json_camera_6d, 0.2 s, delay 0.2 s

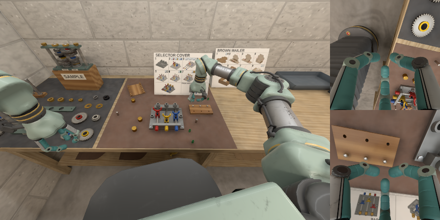R 194 -64 726, 0 69 72, -94 -25 24, 19, tips 0 -20 132, 14 8 131, -14 8 131. L -368 119 418, 0 69 73, -67 -53 51, 23, tips 0 20 147, 17 -10 146, -17 -10 146. Base. Head -12 46. Camera 1376, 0 -69 -72
{"right": {"position": [0.194, -0.064, 0.726], "rotation": [-0.349, 0.680, -0.645, -0.937, -0.253, 0.240], "gripper": 0.019, "thumb": [0.000, -0.020, 0.132], "index": [0.014, 0.008, 0.131], "middle": [-0.014, 0.008, 0.131]}, "left": {"position": [-0.368, 0.119, 0.418], "rotation": [-0.738, 0.491, -0.463, -0.674, -0.534, 0.510], "gripper": 0.023, "thumb": [0.000, 0.020, 0.147], "index": [0.017, -0.010, 0.146], "middle": [-0.017, -0.010, 0.146]}, "base": [0.000, 0.000, 0.000], "head": [-0.215, 0.806]}

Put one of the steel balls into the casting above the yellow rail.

{"right": {"position": [0.194, -0.057, 0.734], "rotation": [-0.349, 0.680, -0.644, -0.937, -0.253, 0.241], "gripper": 0.022, "thumb": [0.000, -0.019, 0.133], "index": [0.016, 0.009, 0.133], "middle": [-0.016, 0.009, 0.133]}, "left": {"position": [-0.368, 0.119, 0.418], "rotation": [-0.738, 0.491, -0.462, -0.674, -0.534, 0.510], "gripper": 0.023, "thumb": [0.000, 0.020, 0.147], "index": [0.017, -0.010, 0.147], "middle": [-0.018, -0.010, 0.146]}, "base": [0.000, 0.000, 0.000], "head": [-0.215, 0.806]}
